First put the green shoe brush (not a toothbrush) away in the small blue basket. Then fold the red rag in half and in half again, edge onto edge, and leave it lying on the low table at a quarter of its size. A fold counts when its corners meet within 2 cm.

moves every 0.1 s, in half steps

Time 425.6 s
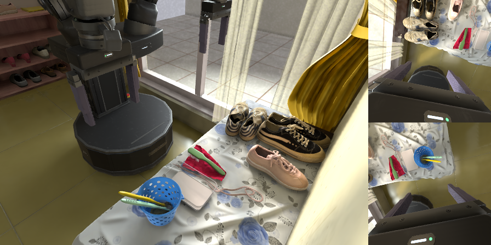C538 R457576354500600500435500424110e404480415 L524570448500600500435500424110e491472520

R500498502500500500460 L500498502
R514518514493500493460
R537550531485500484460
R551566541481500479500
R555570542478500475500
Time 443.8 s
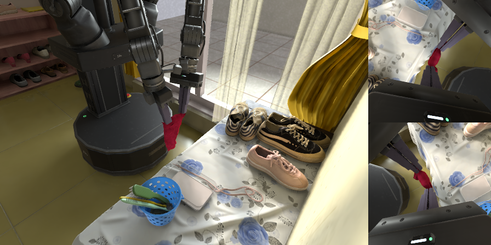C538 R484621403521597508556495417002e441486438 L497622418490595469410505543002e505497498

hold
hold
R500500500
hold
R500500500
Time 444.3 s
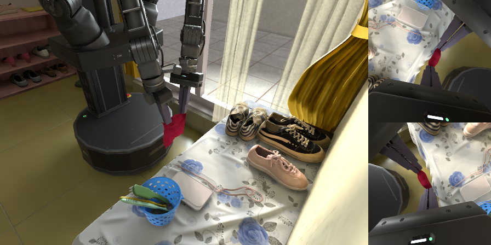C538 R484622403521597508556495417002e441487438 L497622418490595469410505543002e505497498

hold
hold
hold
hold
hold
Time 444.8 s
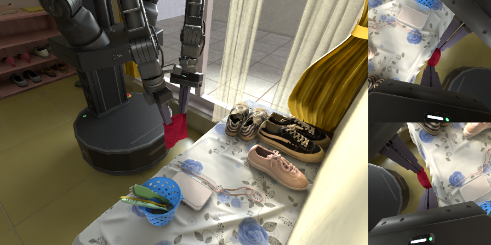C538 R484622403521597508556495417002e441487438 L497622418490595469410505543002e505497498

R523518478493500493500 L523518480495500493500
R546536458488500486500 L548536458488500486500
R557536449485500482500e500538447 L557536447483500484500
R560526446483500480500e492536447 L560526446483500480500
R562520444483500480500e488536447 L562520444482500478500
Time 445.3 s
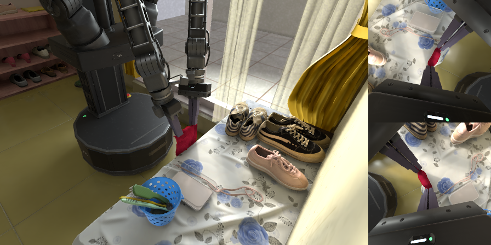C538 R496629392532595499555480419002e442494428 L509629407501592460412520542002e503504491

R562516444483500480500 L562514442481500481500
R562512444483500480500 L560510444483500480500
R559510448483500480500 L559510448483500482500
R555508451483500482500 L555508451483500482500
R551508454485500484500 L551508454485500484500
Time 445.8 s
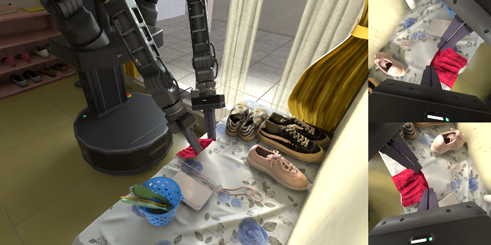C538 R513634378548587486550460423002e437506414 L526633393516583447417540538002e497513482

R550506454485500484500 L550506454485498484500
R546504458488500486500 L546506460488498486500
R528500473492502489500 L527500476493500491500
R511498490 L509498493
R502496498 L500498500498500498500
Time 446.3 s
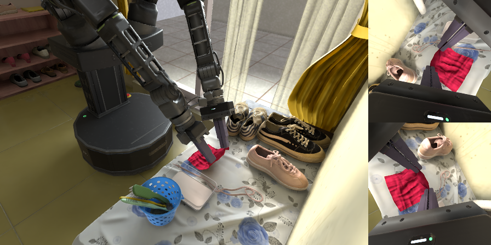C538 R522635370556580478545449426002e430518403 L535635385524577440421551534002e494520477

hold
hold
hold
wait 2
R499496504 L501496504
hold
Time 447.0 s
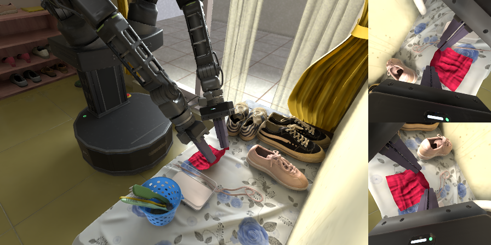C538 R522635370556580478545449427002e430518403 L535635385524576440421551534002e493520476

hold
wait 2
R485508521500502502500e489502494 L485506519500502502500
R469516537503506504500e471506482 L471514535502506502500
R464516542502506502500e464512477 L468516539502506502500
R466518540502506502500e469514481 L469516537502506502500
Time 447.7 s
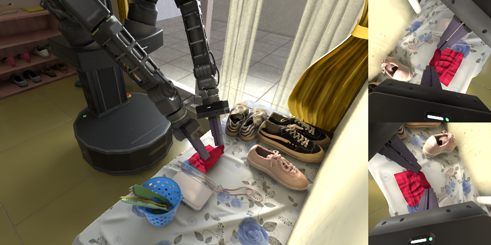C538 R517638376554581478543450425002e425519400 L530638390521577440422550537002e490517476

R471520537e475518484 L475520534502506502500
R474522530500504502500e482522487 L476522528
R481522523e486522490 L481526523500502502500
R485524519 L484524517
R486526514 L486526516
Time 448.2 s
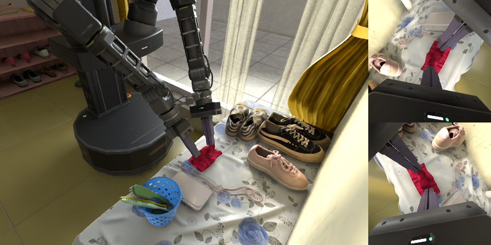C538 R510644383552582476541451423002e419525396 L524644397518578440422548540002e487518474

R490524512 L488524512
R493516509 L493514507
hold
L500498502
hold
R500498500500500500516 L500498500500500500516
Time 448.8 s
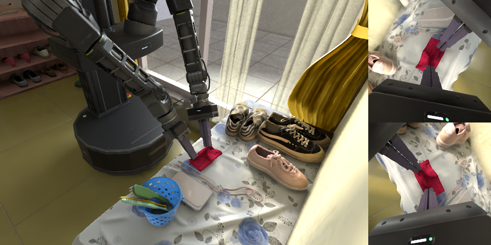C538 R509648385552582477541451423002e418528395 L523648399518578440422548540002e485521472

R500496500 L500496500
R498492500 L500492502
R498494502
hold
hold
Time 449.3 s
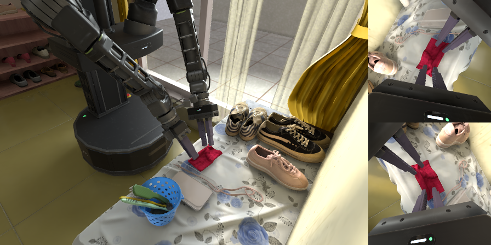C538 R509647385552582477541452423018e418528395 L523647399518578440422548540018e485520473

hold
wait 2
R498482502503500504500 L498482502503500504500
R495464505507500507500 L496466503505500507500
R489456506511502508500 L494464501505494507500
R480458503513502508500 L493474497503488508500
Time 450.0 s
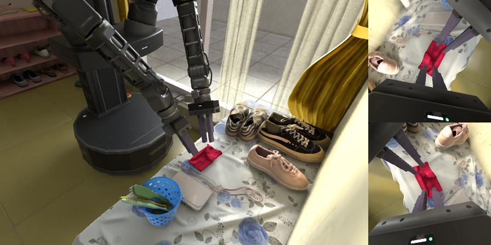C538 R508641385549585480543457420018e421518398 L522642399516581443420544540018e489515476

R476462502513504506500 L495484493501486508500
R474472502513504506500 L497492494499488506500
R474480504513504506500 L497494496499490504500
R476476502511506504500 L495494497499490504500
R476470500511506504500e574452588 L495492495499488506500
